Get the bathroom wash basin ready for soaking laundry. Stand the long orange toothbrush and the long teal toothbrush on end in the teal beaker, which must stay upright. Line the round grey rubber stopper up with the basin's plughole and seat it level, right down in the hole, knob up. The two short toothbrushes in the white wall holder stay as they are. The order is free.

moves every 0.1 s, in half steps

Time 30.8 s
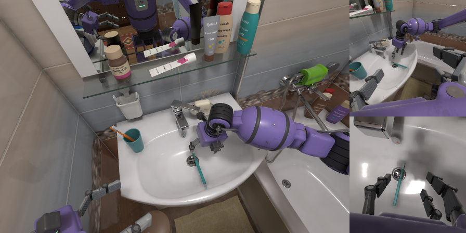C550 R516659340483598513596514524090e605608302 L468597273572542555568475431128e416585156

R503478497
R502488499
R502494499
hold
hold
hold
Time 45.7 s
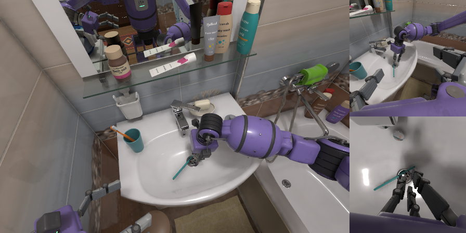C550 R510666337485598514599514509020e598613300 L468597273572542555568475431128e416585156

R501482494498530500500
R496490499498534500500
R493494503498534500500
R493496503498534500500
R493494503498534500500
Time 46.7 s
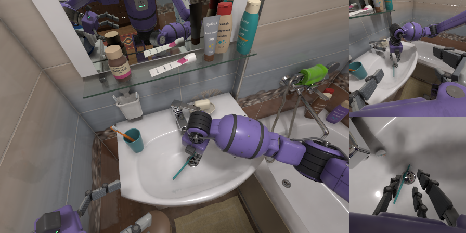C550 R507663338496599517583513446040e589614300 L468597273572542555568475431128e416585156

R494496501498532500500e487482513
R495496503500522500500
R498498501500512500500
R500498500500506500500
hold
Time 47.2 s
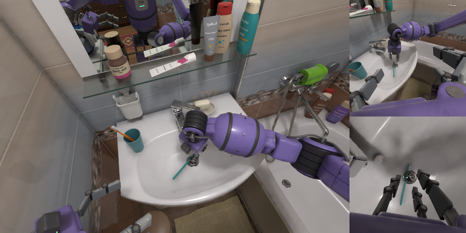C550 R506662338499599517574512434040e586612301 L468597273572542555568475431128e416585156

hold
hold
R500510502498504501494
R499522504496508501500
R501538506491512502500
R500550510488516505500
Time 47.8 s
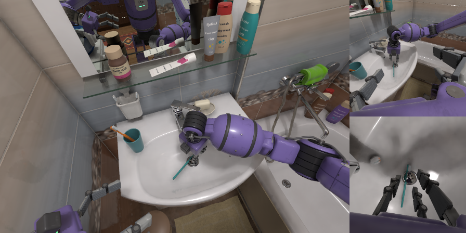C550 R506666339499599513570510429040e585614300 L468597273572542555568475431128e416585156

R500552510490516506500
R501546506495512503500
R501534504498506501500
R500524502
R500516502
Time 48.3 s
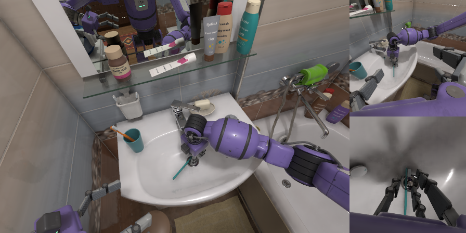C550 R506678341497600507563508423034e583617298 L468597273572542555568475431128e416585156

R498512500
hold
hold
hold
R502500500500500500466
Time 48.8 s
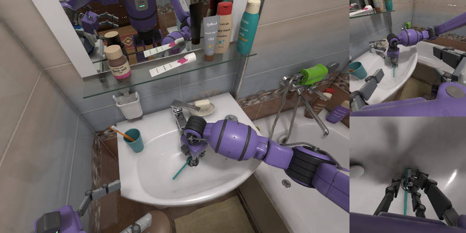C550 R506679341497600508563508423034e583617297 L468597273572542555568475431128e416585156

hold
hold
hold
hold
hold
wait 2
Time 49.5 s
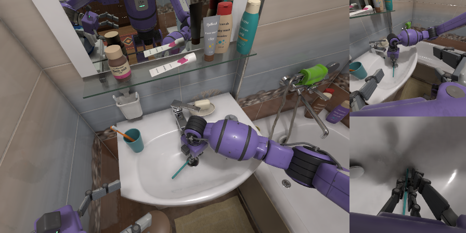C550 R506679341497600508563508423013e583617297 L468597273572542555568475431128e416585156

R500492500502498500500
R500482500505494503500
R499466498511488505500
R497452495515484506500
R493444496519480507500
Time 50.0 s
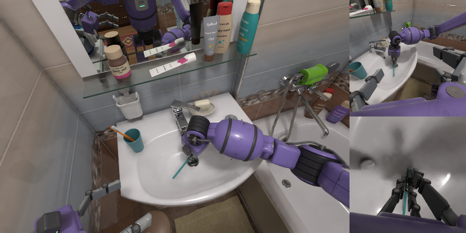C550 R506672341493599515569516429013e588616298 L468597273572542555568475431128e416585156

R488444499520476509500
R481448502520472511500
R475452500520472511500
R473452500520472511500
R473454500520470511500
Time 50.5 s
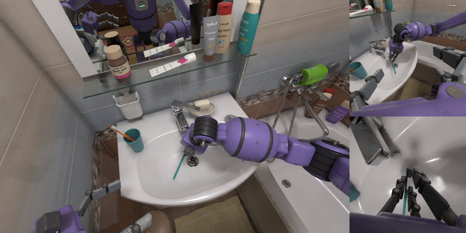C550 R500657340477592531581535454013e595613300 L468597273572542555568475431128e416585156

R473454500522470511500
R473454500522472511500
R474454498520472511500
R473454500520472511500
R473454500522470511500
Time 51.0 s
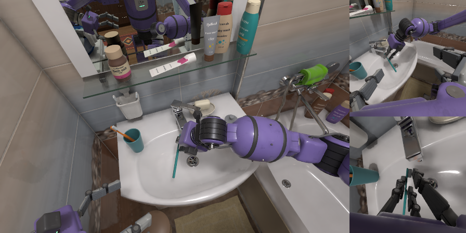C550 R493644340458582540585550486013e600610302 L468597273572542555568475431128e416585156

R473452500522470511500
R474452498522472511500
R474454498522472511500
R473454500522470511500
R471452499520470511500e518476510
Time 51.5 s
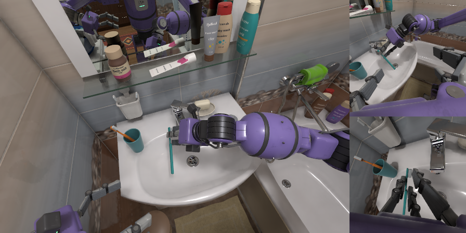C550 R485631340439567541579558522013e605606303 L468597273572542555568475431128e416585156

R471452501522474511500e514476511
R469452503524476512500
R466452506526476512500
R464450512527478515500
R462452512529480515500
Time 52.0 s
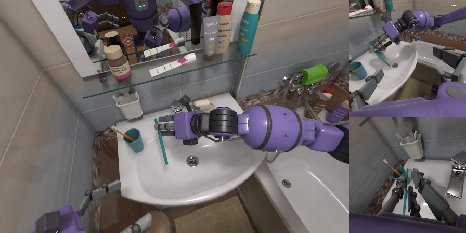C550 R476618341423550539563557552013e606601306 L468597273572542555568475431128e416585156

R460452511529480515500
R460450511527480515500e491482512
R462450512527480515500e490478514
R462450512529480515500e489476514
R462450512529480515500e486472517
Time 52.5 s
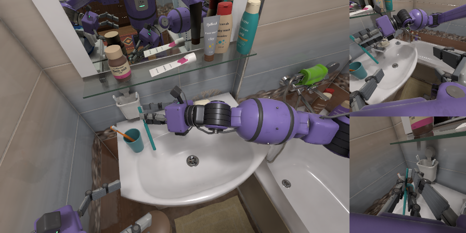C550 R465604344410528533543546578013e603597309 L468597273572542555568475431128e416585156

R462452512527480515500e481466520
R460456511528480513500e476462521
R453464509528480513500
R445478507526480512500
R442492509524480510500
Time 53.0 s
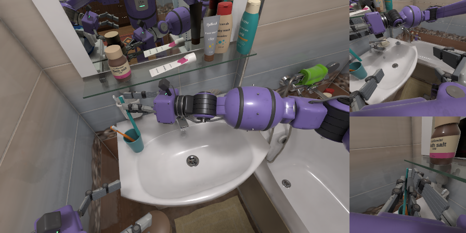C550 R452593347402508520521527594013e594586315 L468597273572542555568475431128e416585156

R445502507519482507500
R460506505513488505500
R475504500508492502500
R492502500
R498500500
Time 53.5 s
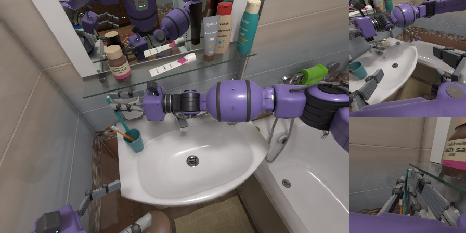C550 R443594348400502509509517598013e583577318 L468597273572542555568475431128e416585156

R500502500500500500500
hold
hold
R504504499502500500500
R507510497504500501500
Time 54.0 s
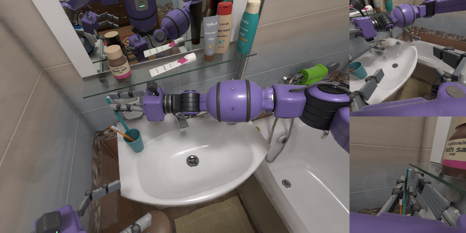C550 R443594348400502509509516598013e584577318 L468597273572542555568475431128e416585156

R507526497504500499500
R505540497505500497500
R502552499501500496500
R498560500499500494500
R498560501500500492500
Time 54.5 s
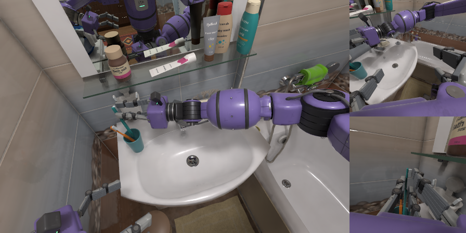C550 R444606347401505509510514599013e583582316 L468597273572542555568475431128e416585156

R496556499500500492500
R498548500499500494500
R498540501499502496500
R500532500
R500524500499500498500
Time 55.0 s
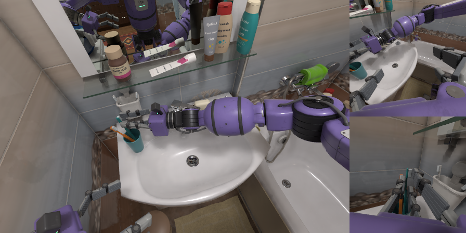C550 R443619347401509509511513599013e580586315 L468597273572542555568475431128e416585156

R500516502
R498508500500500498525
R500506500
hold
hold
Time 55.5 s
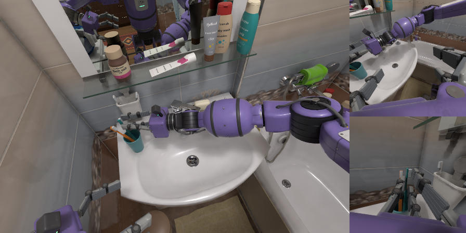C550 R443621348401511509511513599016e579586315 L468597273572542555568475431128e416585156

hold
hold
hold
hold
R506496499
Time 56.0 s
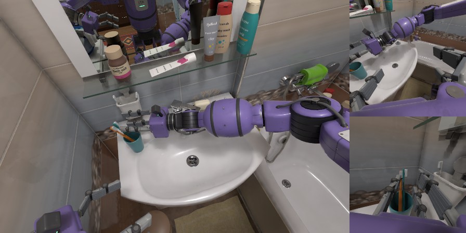C550 R443621348401511509511513599038e579586315 L468597273572542555568475431128e416585156

R515492497
R532488495
R550484496499502498500
R569480496497504497500
R579482494497504495496
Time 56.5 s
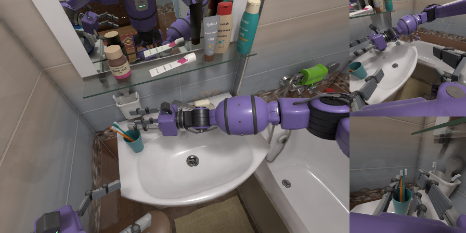C550 R454617347401512511513515598038e592585315 L468597273572542555568475431128e416585156

R585490498494508490500
R583494503489512485500
R581500507486516482500
R578502510486518480500
R577504512485520476500
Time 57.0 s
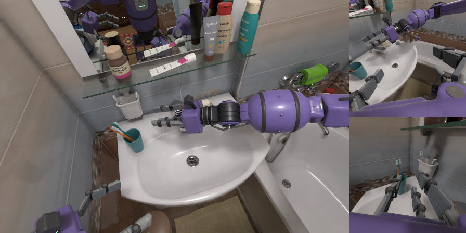C550 R477616348407528522528521594034e614581312 L468597273572542555568475431128e416585155

R577504512483522475500e555472486
R577506512483522475500e548466489
R577508514483522475500e542460489
R577506514485522476500e537454490
R576504516485522476500e533450491
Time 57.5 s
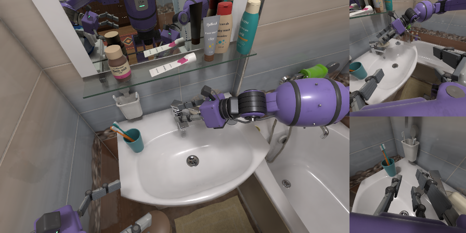C550 R499617351422553534553524581034e628572309 L468597273572542555568475431128e416585155

R578510518483522475500e526454494
R577512522483522475500e520458494
R574518528483522475500e513464497
R572522534483522475500e504468499
R574526536483522475500e500474502
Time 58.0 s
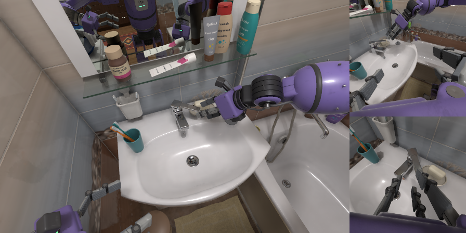C550 R520622358445574538573522564034e633561307 L468597273572542555568475431128e416585156

R573524538483522475500
R573526538483522475500
R571522537485522476500
R572526536484524474500
R570526535486522474500
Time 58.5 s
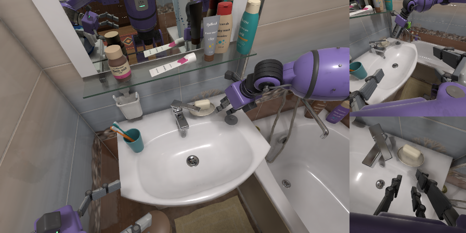C550 R541629368472590534589511544034e631558308 L468597273572542555568475431128e416585156

R562522531487520478500
R555520527488518481500
R537512519493512486500e484492508
R520506511496506493500
R511502505497504495500
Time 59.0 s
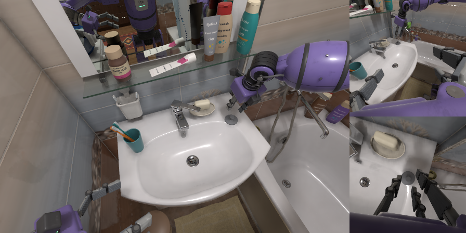C550 R553633374490595528595501531034e628556310 L468597273572542555568475431128e416585156

R506502501
hold
hold
hold
R498510501
R499522504
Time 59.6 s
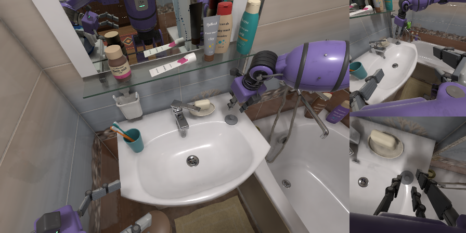C550 R554634375491596528595500530034e627557310 L468597273572542555568475431128e416585156

R498538508
R498550510
R500552508
R498542508502498500500
R499532506
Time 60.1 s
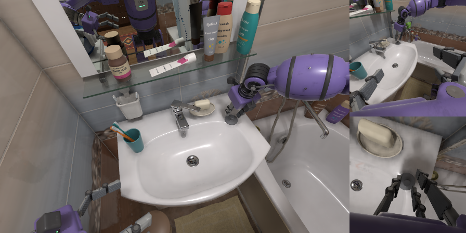C550 R553646377491596528595500531034e624563312 L468597273572542555568475431128e416585156

R499524504
R500516502
R500508502
R500502502
hold
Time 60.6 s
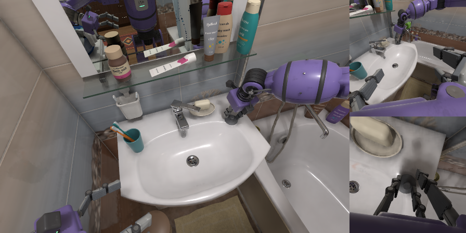C550 R553650378491596528595500531034e623566312 L468597273572542555568475431128e416585156

hold
R500500500500500500478
hold
hold
hold
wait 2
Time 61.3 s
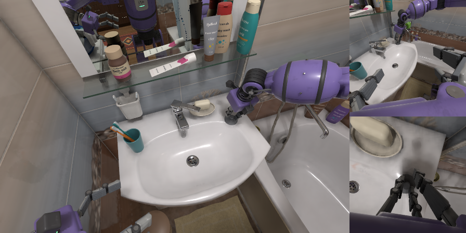C550 R553650378491596528595500531019e623566312 L468597273572542555568475431128e416585156

hold
hold
R500500500500500500494
hold
hold
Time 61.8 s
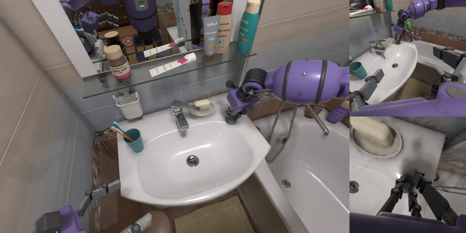C550 R553650378491596528595500531017e623566312 L468597273572542555568475431128e416585156

hold
hold
hold
R500494500
R499486498
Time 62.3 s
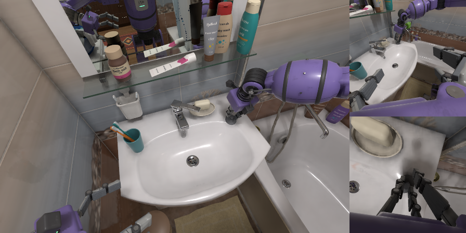C550 R553649378491595528595500531015e623566312 L468597273572542555568475431128e416585156

R492476490
R484472480
R468474462
R451480445
R440490432e482492508
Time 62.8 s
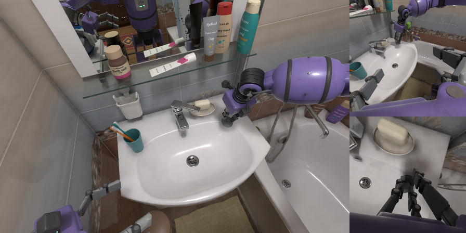C550 R545643368491595529595500531015e623563312 L468597273572542555568475431128e416585156

R434498425e474498512
R429504426e466506514
R428510430
R422516440
R418528448
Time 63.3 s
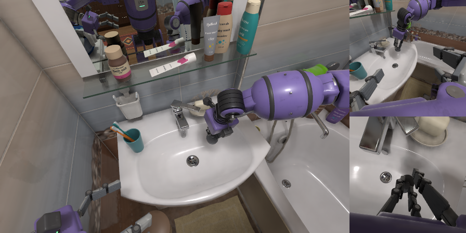C550 R524646348491595528595500531015e612565316 L468597273572542555568475431128e416585156

R416534457
R417540462
R428548466e429534506
R444554474
R467556484
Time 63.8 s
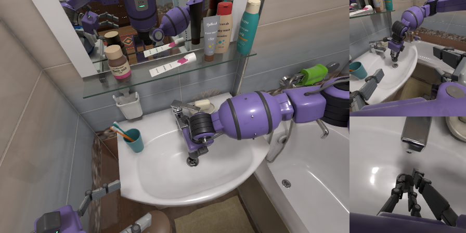C550 R505659339491596528595500531015e593575318 L468597273572542555568475431128e416585156

R485556492
R494542499
R499526498
R502510500
hold
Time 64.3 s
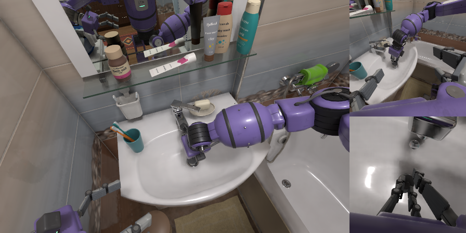C550 R504667339491595528595500531015e590582317 L468597273572542555568475431128e416585156

R500500500
hold
R500502500
R500506500
R500514500
R500526500
R500534498
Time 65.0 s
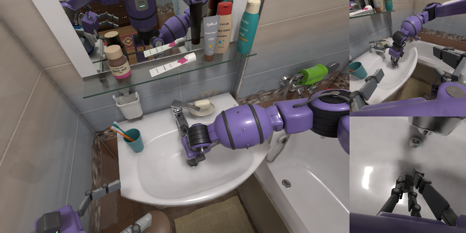C550 R504670339491596528595500531015e589583316 L468597273572542555568475431128e416585156

R500530498
R500522500
R500516500
R500510500500500500519
hold
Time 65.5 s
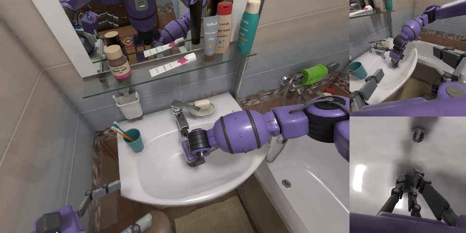C550 R504675339491596528595500531015e588587315 L468597272572542555568475431128e416585156

hold
hold
R500502500
hold
hold
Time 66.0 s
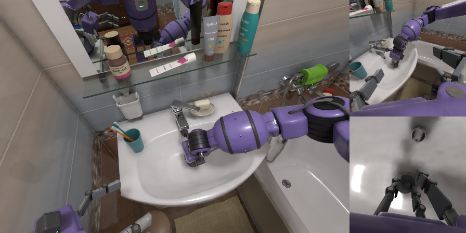C550 R504676339491596528595500531034e588587315 L468597273572542555568475431128e416585156

hold
hold
R500500500500500500479
hold
hold
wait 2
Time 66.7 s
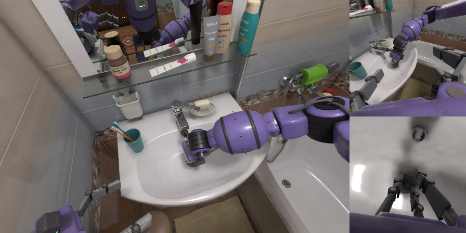C550 R504676339491596528595500531020e588587315 L468597273572542555568475431128e416585156

hold
hold
hold
R500500500500500500494
hold
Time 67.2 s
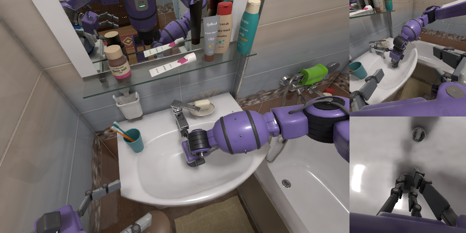C550 R504676339491596528595500531017e588587315 L468597273572542555568475431128e416585156

hold
R501498502
R503496505
hold
R501502502
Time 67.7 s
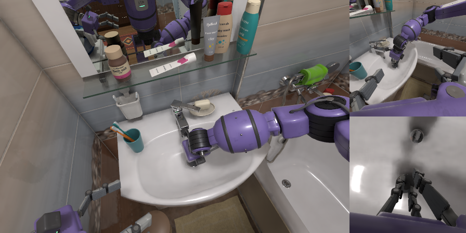C550 R504676339491596528595500531016e589587315 L468597273572542555568475431128e416585156

R500504500
R500504500500500500518
hold
R500502500
hold
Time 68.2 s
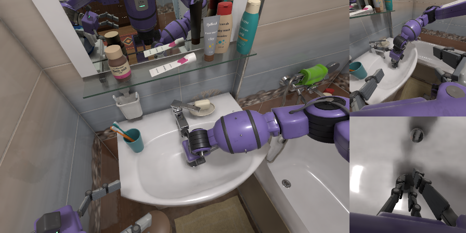C550 R504676339491596528595500531017e588587315 L468597273572542555568475431128e416585156

hold
hold
R500500500
hold
hold
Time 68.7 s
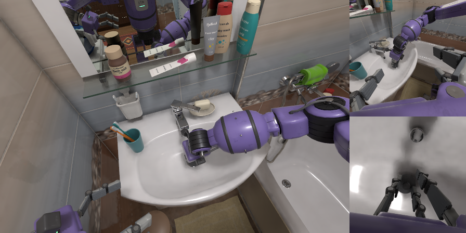C550 R504676339491596528595500531034e588587315 L468597273572542555568475431128e416585156

R500494500
R500484500
R500466500e503476507
R500452498500502500540e506466510
R501438494500500500540
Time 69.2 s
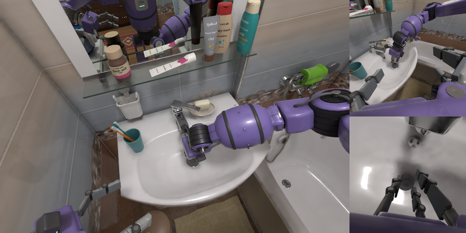C550 R504668339491595528595500531034e590582316 L468597273572542555568475431128e416585156

R502428490500500500540
R505416487500500500540
R505410481498500500540
R505410479498500500540
R507410479500500498527e511446507
